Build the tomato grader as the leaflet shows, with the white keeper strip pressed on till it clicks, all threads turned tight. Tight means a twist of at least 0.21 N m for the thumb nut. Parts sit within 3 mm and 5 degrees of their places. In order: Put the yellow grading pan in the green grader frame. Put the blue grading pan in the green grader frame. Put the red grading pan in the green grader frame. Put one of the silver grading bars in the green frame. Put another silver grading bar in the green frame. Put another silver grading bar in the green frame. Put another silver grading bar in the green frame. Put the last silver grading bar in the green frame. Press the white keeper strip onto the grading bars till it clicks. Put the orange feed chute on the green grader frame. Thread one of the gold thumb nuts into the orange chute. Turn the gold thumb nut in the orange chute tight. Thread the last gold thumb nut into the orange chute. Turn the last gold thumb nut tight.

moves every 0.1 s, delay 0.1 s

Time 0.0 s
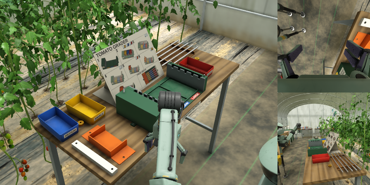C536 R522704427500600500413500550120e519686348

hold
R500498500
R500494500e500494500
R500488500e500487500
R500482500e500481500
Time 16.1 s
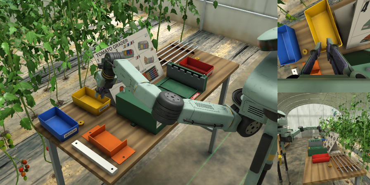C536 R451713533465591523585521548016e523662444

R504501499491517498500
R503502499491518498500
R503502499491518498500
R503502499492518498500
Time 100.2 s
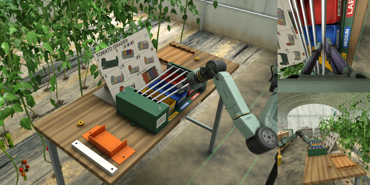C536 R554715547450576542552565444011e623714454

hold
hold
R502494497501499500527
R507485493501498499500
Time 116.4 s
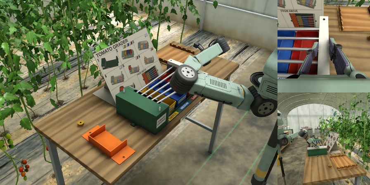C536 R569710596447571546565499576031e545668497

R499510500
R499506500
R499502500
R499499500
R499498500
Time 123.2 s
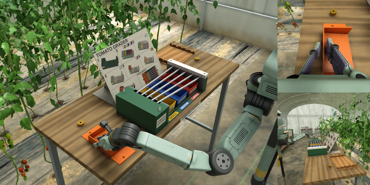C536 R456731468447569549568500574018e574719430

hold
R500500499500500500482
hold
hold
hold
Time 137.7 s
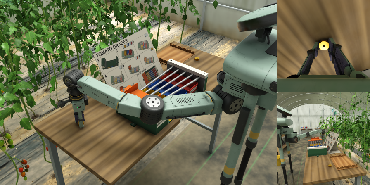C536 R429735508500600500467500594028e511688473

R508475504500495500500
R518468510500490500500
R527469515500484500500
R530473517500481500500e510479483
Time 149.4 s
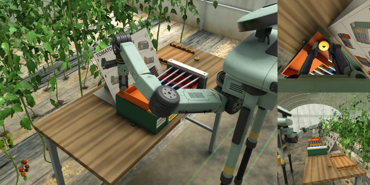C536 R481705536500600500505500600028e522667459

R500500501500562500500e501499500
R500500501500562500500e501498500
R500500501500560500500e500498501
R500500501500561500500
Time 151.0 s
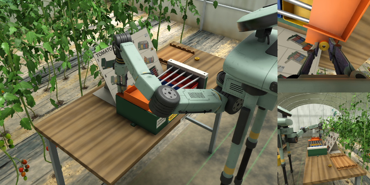C536 R481705536500600500455500411028e522668459

R499500500499510500500
R499500501499480500500
R500500500500456500500e505486499
R500500500500445500500
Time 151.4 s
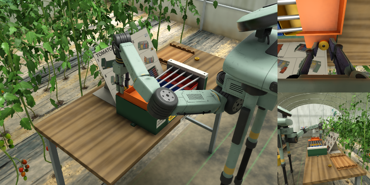C536 R481705537500600500438500421033e521669460

R500499499500444500500
R500500500500444500500
R500500500500444500500
R500500500500444500500
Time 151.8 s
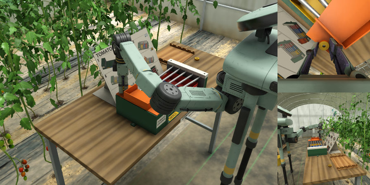C536 R481705537500600500515500401033e523663459

R500500500501444501500e506489499
R500500500500444501500e503495499
R500500500500443500500e502496500
R500500500500443500500e500501500
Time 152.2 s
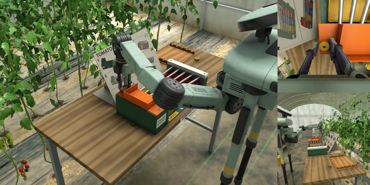C536 R481705537500600500582500443033e526658459

R500500499500444500500e500501499
R500500500500443500500e499503499
R500500500500443500500
R500500500500444500500e500502499
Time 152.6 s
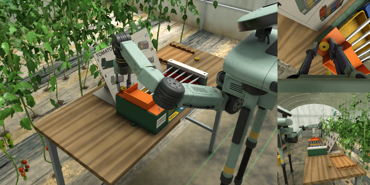C536 R481705536500600500597500522033e525658459

R500499500500444500500
R500500500500443500500e500501499
R500500500500443501500e500500499
R500501500500443501500e499504499
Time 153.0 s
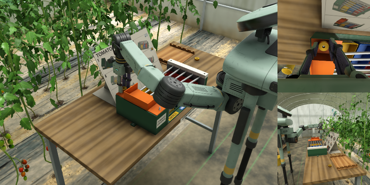C536 R481705536500600500551500586033e526657460

R500500500500444500500e500501500
R500500500500443500500e501498500
R500499500500443500500e500500500
R500500500500444500500e500500500
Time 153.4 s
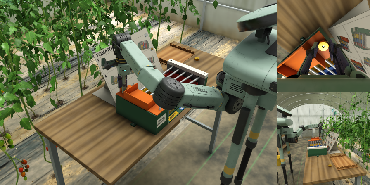C536 R481705537500600500470500595033e526658459

R500501500500444500500e499502500
R500500500500444500500
R500500500500447500491e505491500
R500499500500466500500
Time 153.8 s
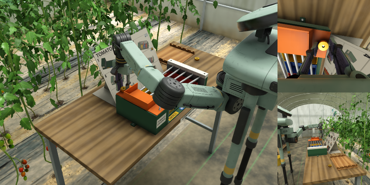C536 R481705536500600500410500544033e526657460

R501500500500487500500
hold
hold
R500500500501501500494
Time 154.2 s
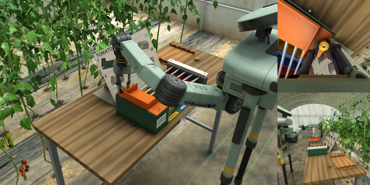C536 R481705536500600499401500514028e527655460

hold
hold
R500500501500525500500
R500500501500550500500
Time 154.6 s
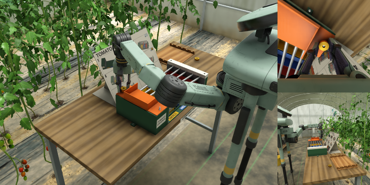C536 R481705536500600500401500514028e527655459

R500500501500561500500
R500500500500562500500
R500500500500562500500
R500500501500561500500
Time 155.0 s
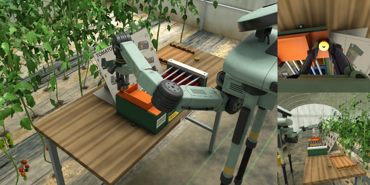C536 R481705536500600500441500581028e524662459

R500500501500561500500e495512501
R500500501500561500500e498505500
R500500501500561500500
R500500500500562500500e501497500
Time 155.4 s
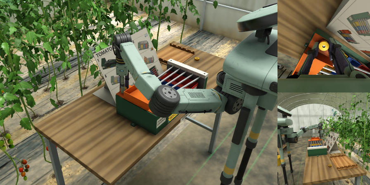C536 R481705536500600500525500597028e522667459

R500500500500561500500
R500500500500562500500e501497500
R500500501500561500500e500498501
R500500500500561500500
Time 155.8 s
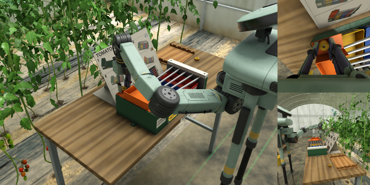C536 R481705536500600500591500541028e522667459

R500500500500561500500e500499501
R500500500500561500500
R500500500500562500500e501495501
R500500500499561500500e501497500
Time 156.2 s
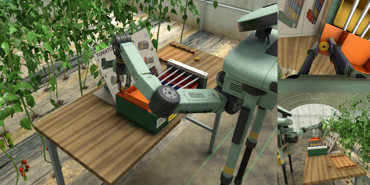C536 R481705536500600500589500454028e522667459

R500500500500561500500e499502501
R500500500500562500500e500499501
R500500500500561500500
R500500500500561500500e500499500
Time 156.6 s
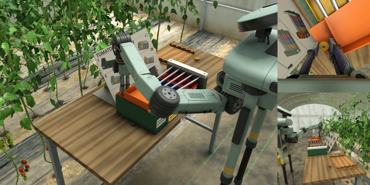C536 R481705536500600500521500402028e522667459

R500500500500560500500e501498500
R500500500500556500510
R499500500500537500505
R499500501500511501500
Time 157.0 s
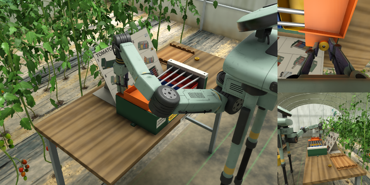C536 R481705536500600500439500421029e522668459

R499500500500480501500
R500500500500456500500
R500500500500446500500
R500500500500444500500e507481500
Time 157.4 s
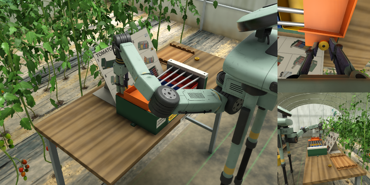C536 R481705536500600500455500411033e522667459

R500499500500443500500
R500499500500443500500
R500500500500444500500
R500500500501443500500e503496499
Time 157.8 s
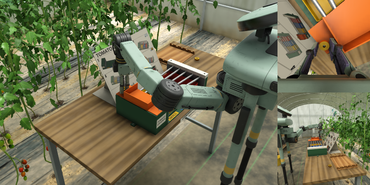C536 R481705537500600499534500406033e525659459

R500500499501444500500e500502499
R500501500500444500500e498505499
R500500500500443500500
R500500500500443500500e500501500
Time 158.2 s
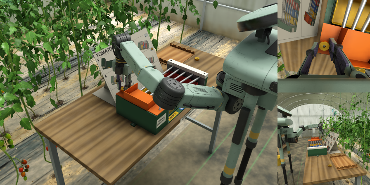C536 R481705536500600500592500462033e525658459

R500500499500442500500e501499500
R500500501500444500500e498504500
R500499500500443500500e500499500
R500500500500444500500e500500500
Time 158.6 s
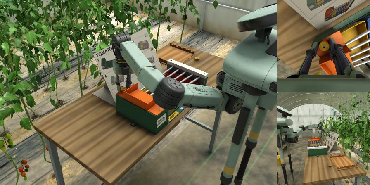C536 R481705537500600500590500543033e526658459

R500500499500443500500e501499500
R500501500500444500500e501498500
R500500500500443500500e500500500
R500500500500442500500e500500500
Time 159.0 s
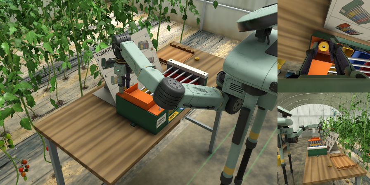C536 R481705536500600500532500595033e526658459

R500500500500443500500e498503500
R500500500500443500500
R501500501500444500500e499502500
R500500500500443500500e500501500
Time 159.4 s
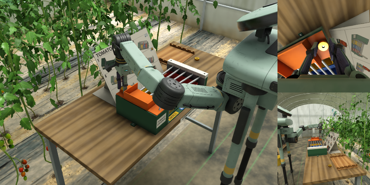C536 R481705537500600500451500587033e526657459

R500500500500443500500e498505500
R500500499500448500491e500500500
R501500500500466500500
hold
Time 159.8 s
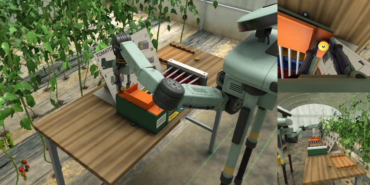C536 R481705536500600500403500525033e526658459

hold
hold
R500500500500500500494
hold
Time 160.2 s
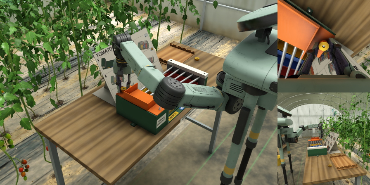C536 R481705536500600500401500514028e526658459

hold
R500500500500523500500
R500500500500546500500
R500500500500556500500
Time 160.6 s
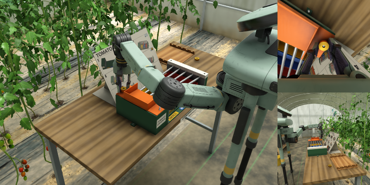C536 R481706536500600500403500526028e526659459

R500500500500556500500
R500500500500556500500e492518501
R500500500500557500500
R500500500500557500500e499502500
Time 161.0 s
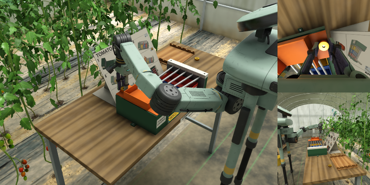C536 R481706536500600500452500588028e523665459

R500500500500556500500
R500500500500557500500e500498501
R500500500500556500500e501498500
R500500500500557500500
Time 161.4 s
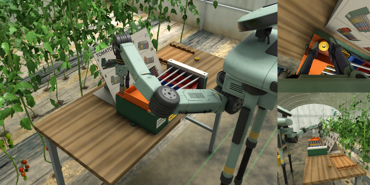C536 R481706536500600500532500595028e522667459

R500500500500557500500e500498501
R500500501500557500500
R500500501500557500500e499501501
R500500500500558500500e501496501
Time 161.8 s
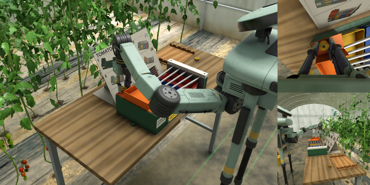C536 R481706536500600500591500541028e522667459

R500500500500557500500
R500500500500556500500e500500500
R500500500500557500500e500498501
R500500500500557500500
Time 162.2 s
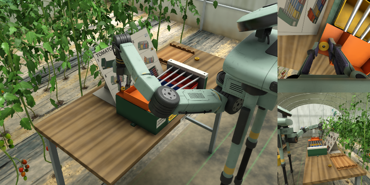C536 R481706536500600500592500460028e522667459

R500500500500556500500e500499501
R500500500500557500500e500498501
R500500500500557500500e499501501
R500500500500557500500e501498500
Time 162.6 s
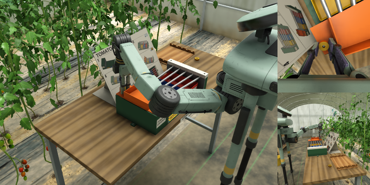C536 R481706536500600500532500405028e522667459

R500500500500556500500
R500500500500557500500
R500500500500554500510
R499500501500534500505
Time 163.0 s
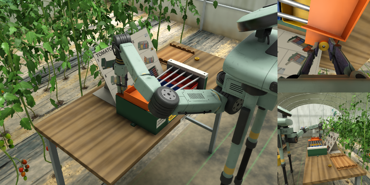C536 R481706536500600500452500412028e521669459

R499500501500509500500
R500499500500479500500
R500500500500456500500e506486497
R500500500500446500500
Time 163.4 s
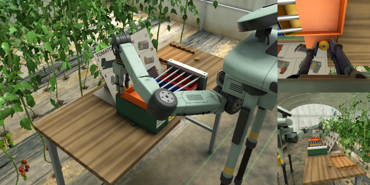C536 R481706537500600500438500421033e520671460

R500500500500444500500
R500500500500444500500
R500500500500444500500
R500500500500442500500
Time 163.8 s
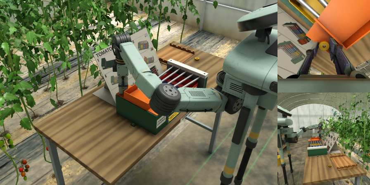C536 R481706537500600500512500401033e523664459

R500500500500443501500
R500500499500444500500e504492500
R500500500500443500500e502496500
R500500500500444500500e500500500
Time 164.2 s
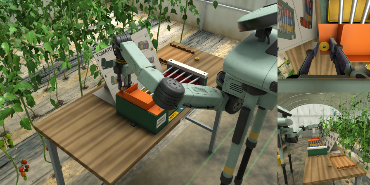C536 R481706537500600500582500443033e525658459

R500500500500444500500e500500500
R500500500500444500500e499503499
R500500500500444500500e500501499
R500500500500444500500e502497500
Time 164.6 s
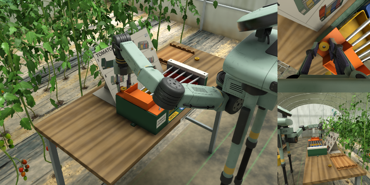C536 R481706536500600500598500522033e525658459

R500500500500444501500e501500499
R500499500500444501500e500501499
R500500500500444500500e499503499
R500500500500444500500
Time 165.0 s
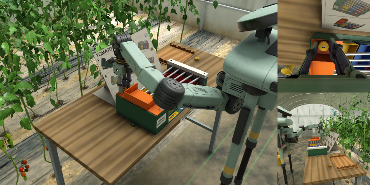C536 R481706537500600500550500586033e526658459

R500500500500443500500e499502500
R500500500500444500500
R500501500501444500500e499502500
R500500500500444500500e500501500
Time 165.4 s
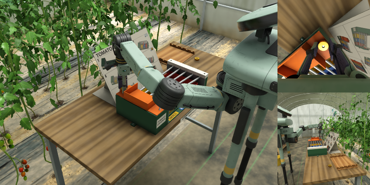C536 R481706537500600500471500596033e526658459

R500500500500443500500e498504500
R500500500500443500500e499501500
R500500500500448500491
R501500500500467500500
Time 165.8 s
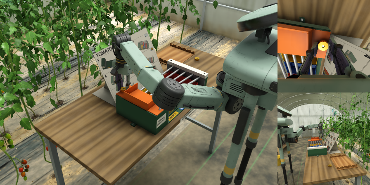C536 R481706537500600500410500544033e525659459

R501499500500487500500
hold
hold
R500500500500500500494
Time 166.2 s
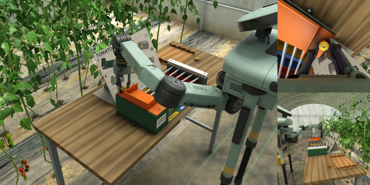C536 R481706536500600500401500515028e527656459

hold
hold
R500500500500525500500
R500500500500550500500
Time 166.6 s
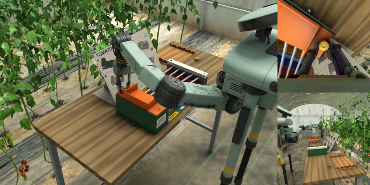C536 R481706536500600500401500515028e526656459

R500500500500561500500
R500500500500561500500
R499500500500561500500e492520500
R499500500500562500500
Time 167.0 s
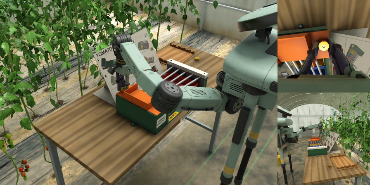C536 R481706536500600499441500580028e524663459

R499500500500561500500e498505500
R499500500500561500500
R499500500500561500500e500500500
R499500501500561500500e501497500
